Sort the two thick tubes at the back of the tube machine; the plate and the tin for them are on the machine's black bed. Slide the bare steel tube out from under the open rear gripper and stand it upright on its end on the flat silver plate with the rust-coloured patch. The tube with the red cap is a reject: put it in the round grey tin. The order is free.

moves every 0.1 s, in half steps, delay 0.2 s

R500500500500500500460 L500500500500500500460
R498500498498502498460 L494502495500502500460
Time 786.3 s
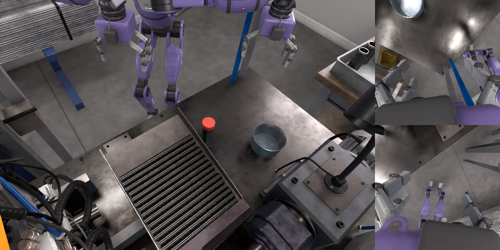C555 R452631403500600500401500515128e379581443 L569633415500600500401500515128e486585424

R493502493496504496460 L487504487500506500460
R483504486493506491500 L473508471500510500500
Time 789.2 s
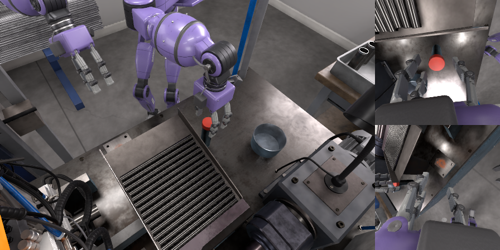C555 R431635382536584458423552538056e344595461 L521656364500600500434500575078e465602427

L500530500500500500460
L502518500500500500460e500502500
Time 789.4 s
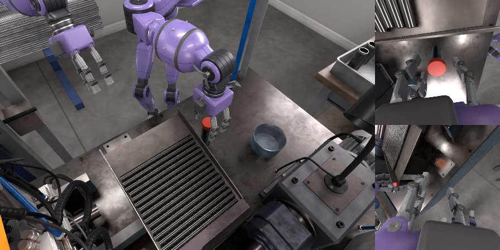C555 R431635382536584458423552538056e344595461 L521662364500600500434500575078e465605427

hold
L500502500500500500460
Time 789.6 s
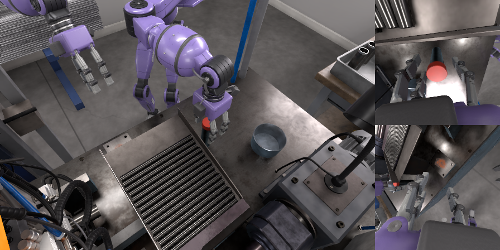C555 R431635382536584458423552538056e344595461 L521666364500600500434500575078e465607427

L500498500500500500460
L500500500500500500460
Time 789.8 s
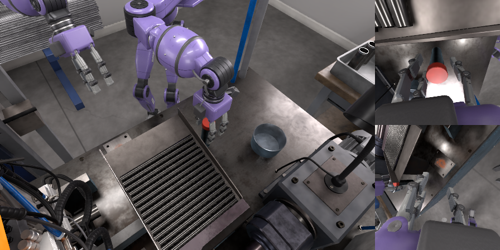C555 R431635382536584458423552538056e344595461 L521667364500600500434500575059e465606427

L500500500
hold
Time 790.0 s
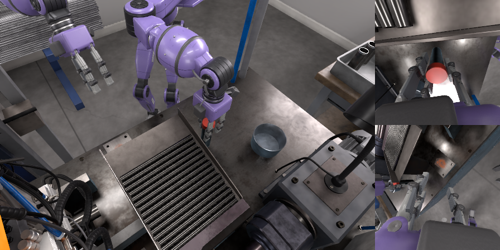C555 R431635382536584458423552538056e344595461 L521667364500600500434500575038e465606427

hold
hold
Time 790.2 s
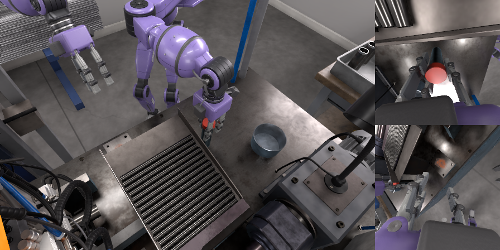C555 R431635382536584458423552538056e344595461 L521667364500600500434500575034e465606427

L500492500
L504484498
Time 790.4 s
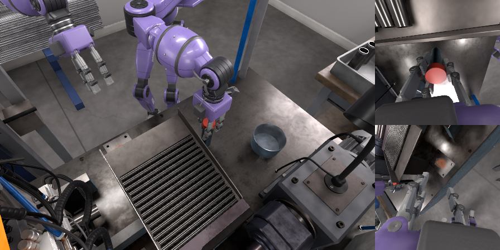C555 R431635382536584458423552538056e344595461 L521667364500600500434500575032e465606427

L516468500500498500500
L530456501500496500500
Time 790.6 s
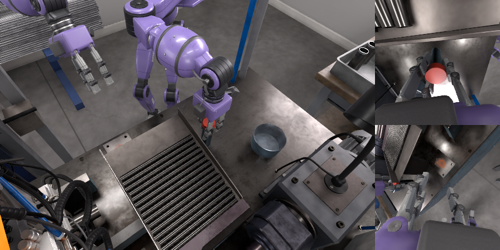C555 R431635382536584458423552538056e344595461 L521666364500600500434500575032e465606427

L550446499500492500500
L571446498500490500500
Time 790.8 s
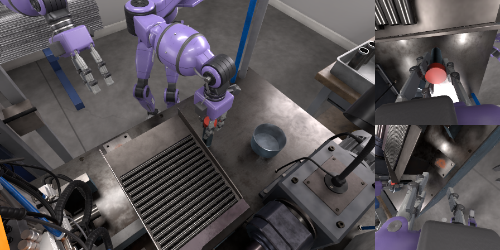C555 R431635382536584458423552538056e344595461 L523663364500600500434500575032e466605426

L587452499500490502500
L595458498498488500500
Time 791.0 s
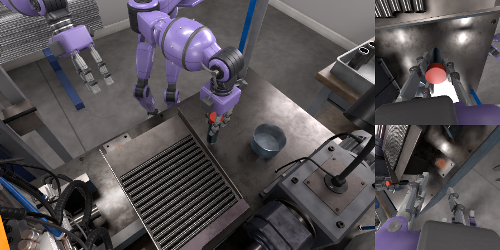C555 R431635382536584458423552538056e344595461 L526659364500600500432500574032e470602425

L599464499498486500500
L601472499500484500500
